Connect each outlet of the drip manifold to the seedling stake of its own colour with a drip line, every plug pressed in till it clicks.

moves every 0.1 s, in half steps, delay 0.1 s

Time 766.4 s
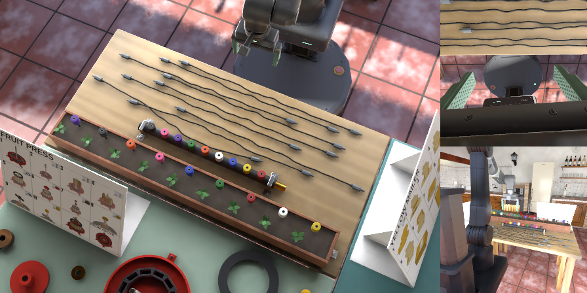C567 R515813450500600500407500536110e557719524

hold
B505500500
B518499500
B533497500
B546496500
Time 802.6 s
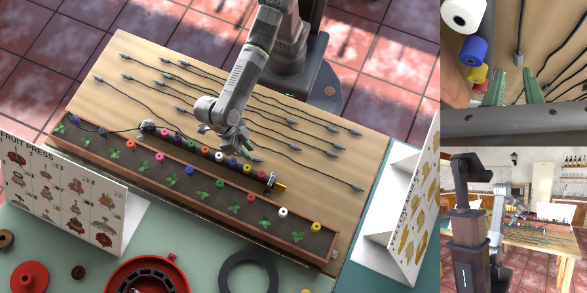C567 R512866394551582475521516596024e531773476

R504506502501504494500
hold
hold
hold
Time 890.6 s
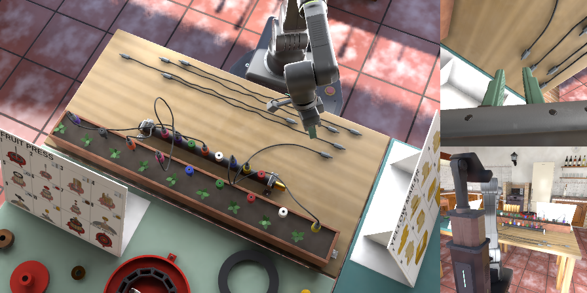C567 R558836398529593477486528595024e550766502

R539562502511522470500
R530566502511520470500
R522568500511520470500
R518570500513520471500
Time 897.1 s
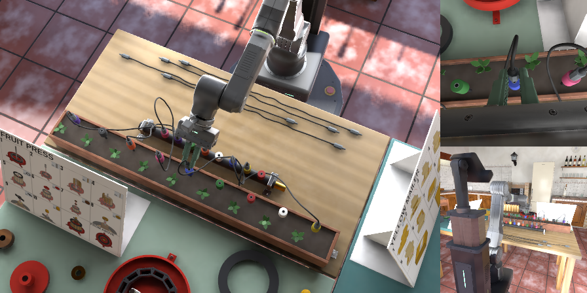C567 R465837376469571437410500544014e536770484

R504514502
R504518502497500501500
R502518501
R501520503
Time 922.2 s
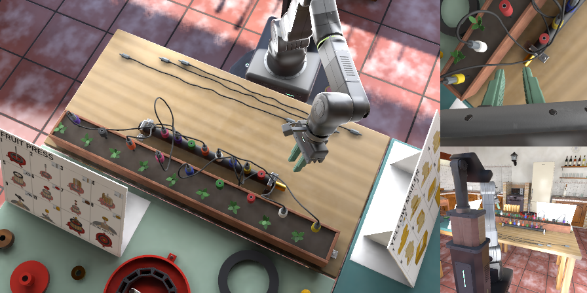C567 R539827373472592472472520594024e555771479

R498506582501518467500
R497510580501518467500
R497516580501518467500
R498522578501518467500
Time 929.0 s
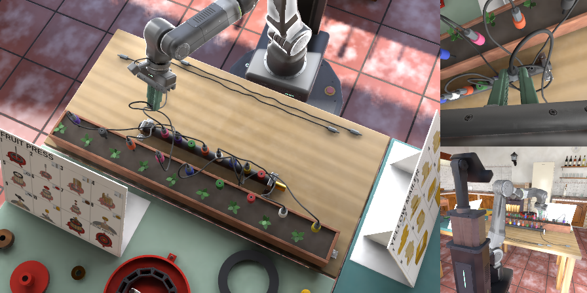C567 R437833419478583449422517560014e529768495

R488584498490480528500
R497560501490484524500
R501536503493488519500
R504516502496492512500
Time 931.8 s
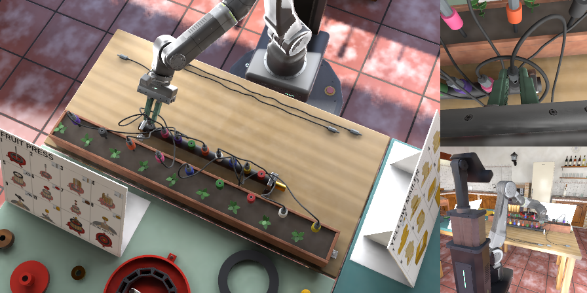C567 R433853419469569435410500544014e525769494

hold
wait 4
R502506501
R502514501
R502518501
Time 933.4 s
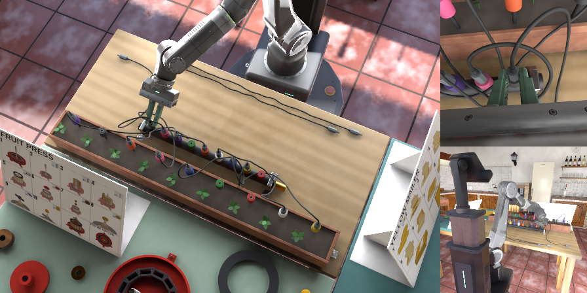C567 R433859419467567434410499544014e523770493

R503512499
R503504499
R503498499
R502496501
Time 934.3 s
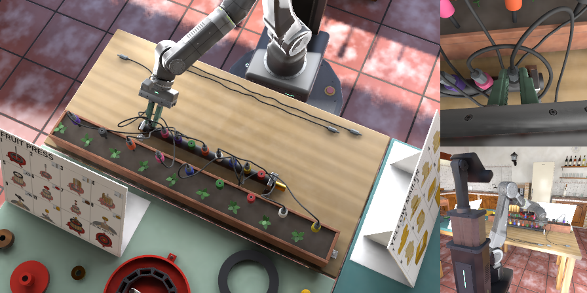C567 R432859419469569435410500544014e523770493

hold
hold
hold
R504494505
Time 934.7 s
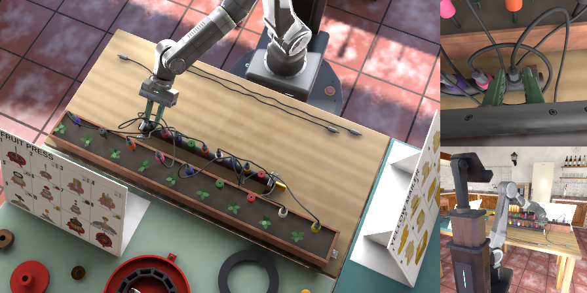C567 R433859419469569435410500544024e523770493

R507482513
R512464524504496500500
R515444532515492501500
R513430536526488502500
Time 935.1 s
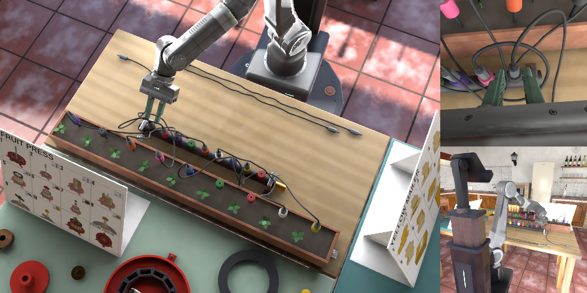C567 R434855421469570436410500543024e526769495

R508424533533486501500
R500424536536484500500
R490428540536484500500
R481438549536484500500
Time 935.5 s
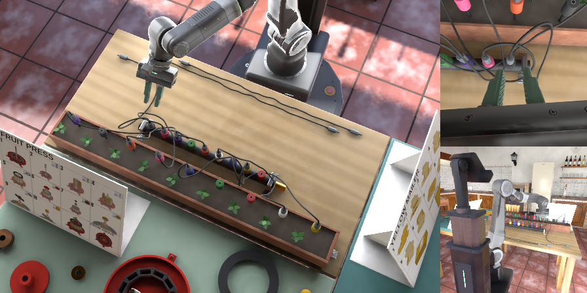C567 R435839429474583450406490532024e531768499

R474452559536484500500
R468468567535484502500
R465480572537484503500
R466494575538484501500
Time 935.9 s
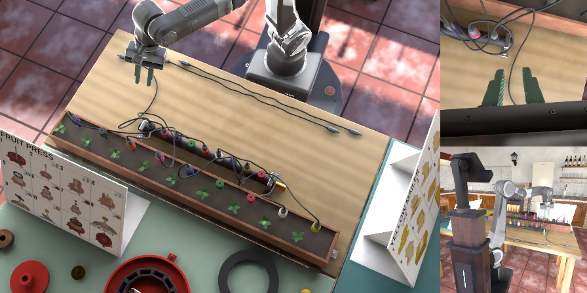C567 R430828441478593470403483517024e527769497

R466506575536484500500
R467516573536484500500
R466524570535484502500
R468536567537484503500
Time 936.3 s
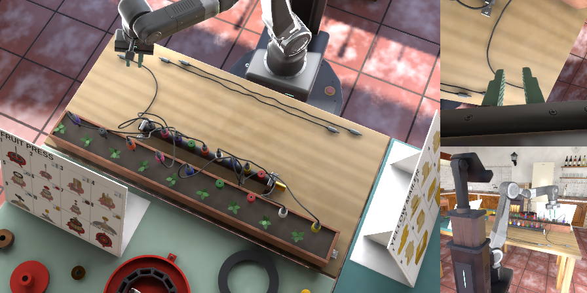C567 R421830459480598497402480497024e518771494

R472544562538484501500
R475552557536484500500
R477558553535484502500
R480562548537484503500
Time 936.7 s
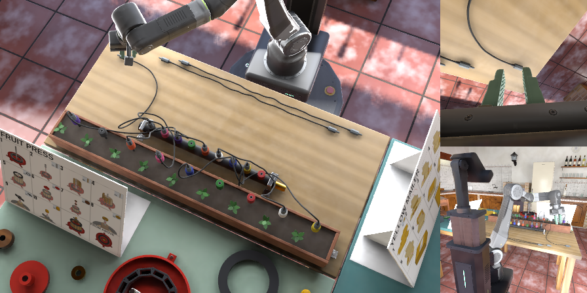C567 R414840472478595520404482480024e513774491

R481564544537484503500
R482568540536484500500
R483570536536484500500
R486568531535484502500
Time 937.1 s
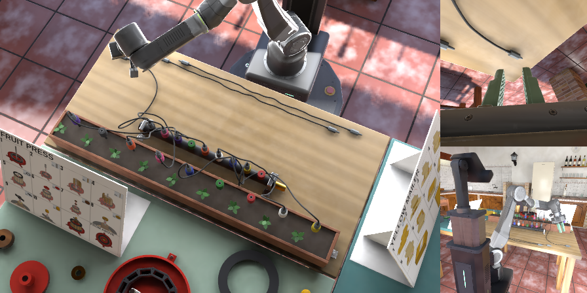C567 R410853481474588539407487466024e508776488

R491562527535484502500
R494548520532486503500
R496532512526488502500
R497516505517492502500
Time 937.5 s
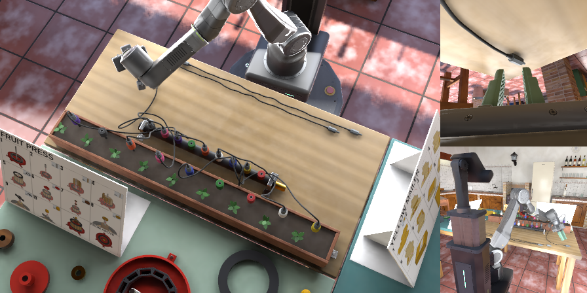C567 R407867487466574558412498452024e501781483

hold
hold
hold
hold
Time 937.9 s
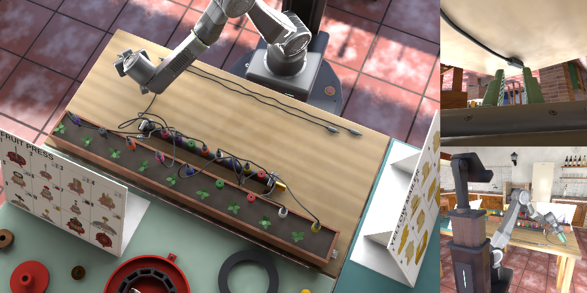C567 R407869487465571561413500450024e500782482

R503498504500490500500
R501498507500478500500
R498498508500472500500
R497498510500468500500
R497500510500466500500
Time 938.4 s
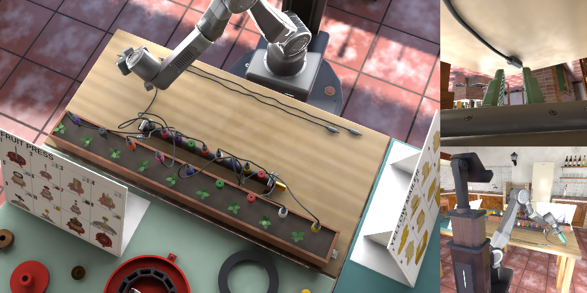C567 R406869488457570556420500439024e503780485

R497500510500466500500
R495502509500464500500
R494502511500466500500
R494506511500468500500
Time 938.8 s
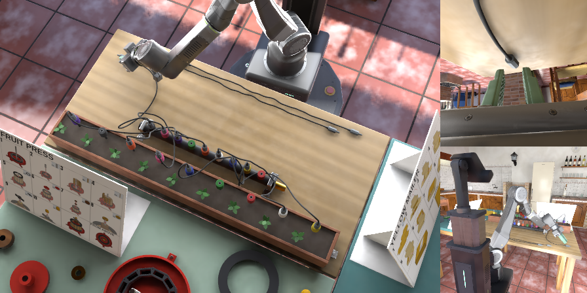C567 R405869490444571544439501421024e507776490

R493512510497470501500
R494520508497478501500
R495524506500488500500
R495520504500494500500
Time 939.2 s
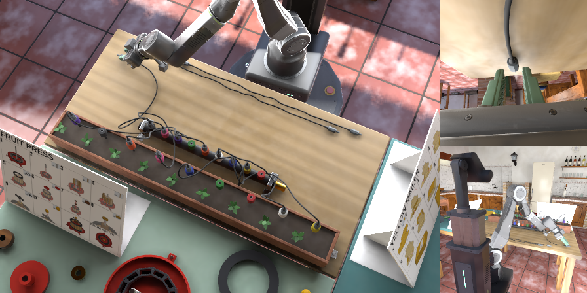C567 R403872492436571530457500410024e509775495

R499512502
R502504501
hold
hold
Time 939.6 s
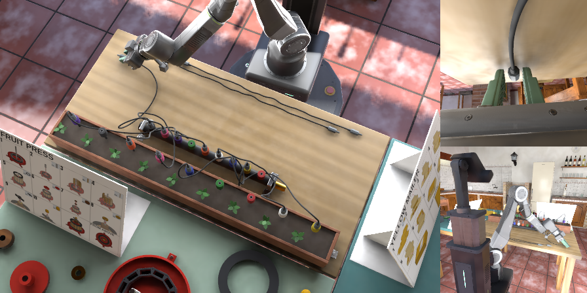C567 R402876492436571529459500409024e507775495

R500498500500500500476
hold
R502500501
hold
hold
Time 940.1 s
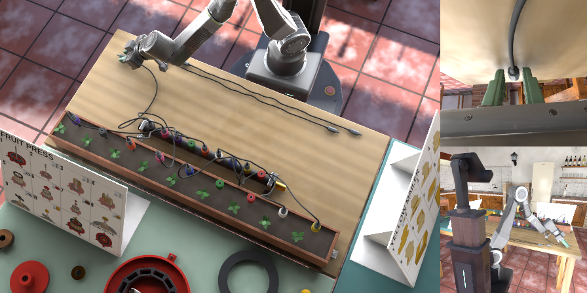C567 R402876493436571529459500409015e506775495

hold
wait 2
R501484498494506495500
R500464496485510490500
R500442487478514486500
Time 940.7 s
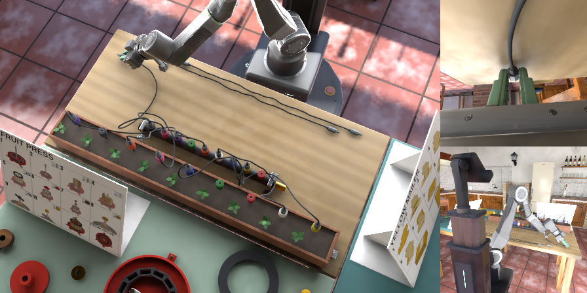C567 R402875493437572529458499409014e507775495

R502428479475516483500
R501422467474516480500
R501422460473516482500
R500426453472518481500
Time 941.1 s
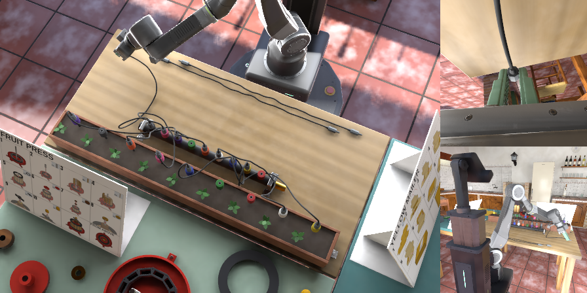C567 R402858487451585520446488417014e513773496

R499428450472518481500
R499432445472516481500
R499436441473516482500
R499442436473516482500
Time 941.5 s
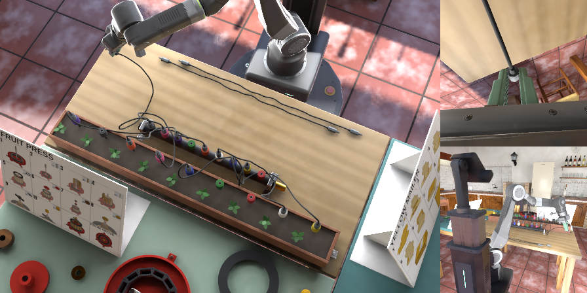C567 R401845477464593508435481426014e511774495

R498448434473516482500
R497452431472518481500
R497460424472518481500
R496468421472516481500
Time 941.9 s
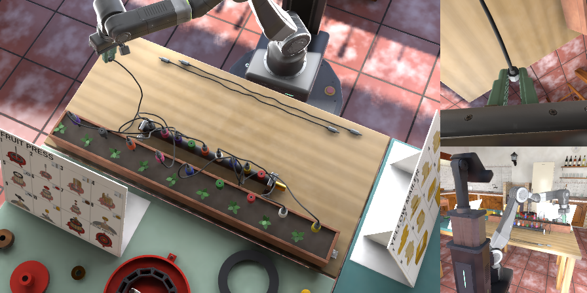C567 R401834463477597493424478440014e504778491

R497472419473516482500
R498478418473516482500
R497484415472516481500
R497488415472518481500
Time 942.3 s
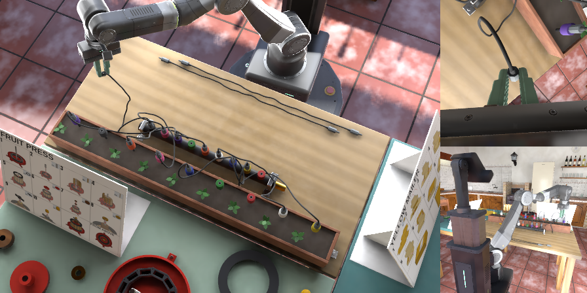C567 R400828445489596476414479454014e495784485

R497492415472518481500
R497496415471516483500
R497500415471516483500
R498508416472516481500
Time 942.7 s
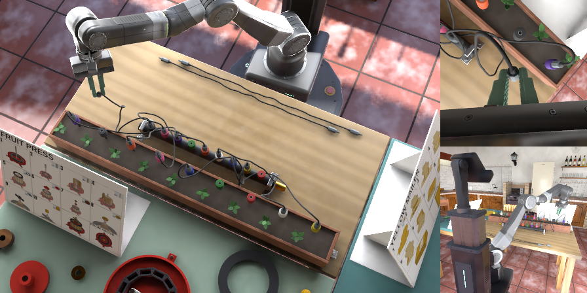C567 R398827424499589455405485472014e486792479

R498516422472516481500
R497532445472518484500
R500544469472518484500
R501538489476514485500
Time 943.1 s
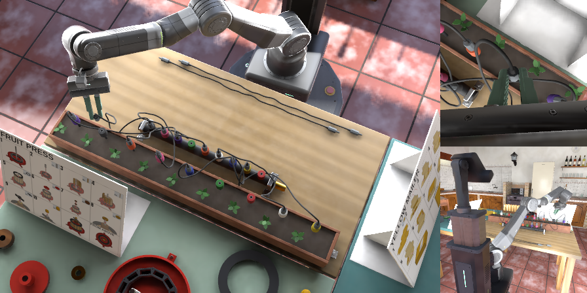C567 R398831410504580440402493484014e483795477

R503526499483510489500
R504512502492506494500
hold
R501498503
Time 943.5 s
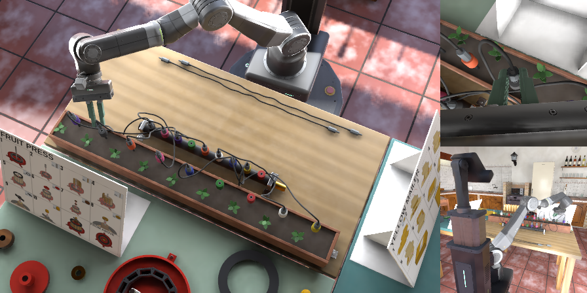C567 R398837408505571429400501493014e484793480

hold
hold
hold
R503506499497500501500
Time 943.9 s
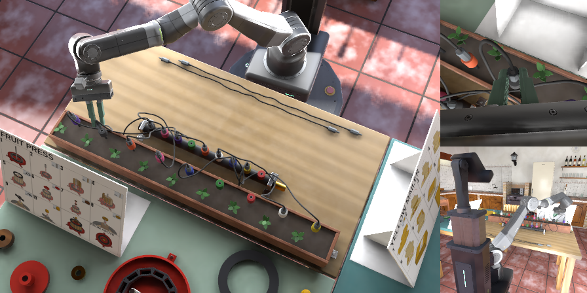C567 R397837409505571430400500493014e484794480

R503514499495500502500
R502516501496500500500
R502516501
R502518501
